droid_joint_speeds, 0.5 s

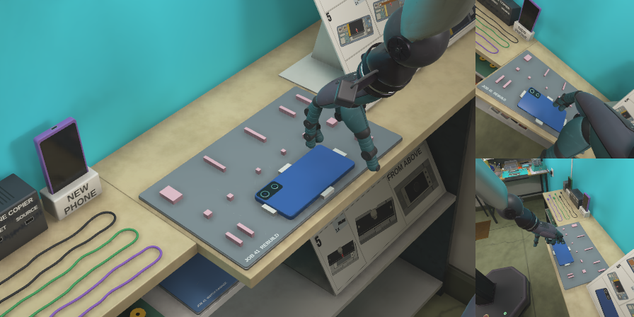R joints 31 44 16 114 -29 -7 2, 511 -94 112, -9 -1 -100, 99 9 -9, 90, tips 15 -6 125, 24 99 125, 6 99 126, -10 40 66, -21 39 59. Torso joints 831. Camera -85 541 834, 61 -46 -64, -64 -76 -6

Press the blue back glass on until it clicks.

[0.03, -0.03, -0.07, 0.17, -0.05, -0.27, -0.01, 0.06, 0.000, 0.000, 0.000, 0.000, 0.000, 0.000, 0.000, 0.000, 0.000, 0.000, 0.000, 0.000, 0.000, 0.000, 0.000, 0.001]
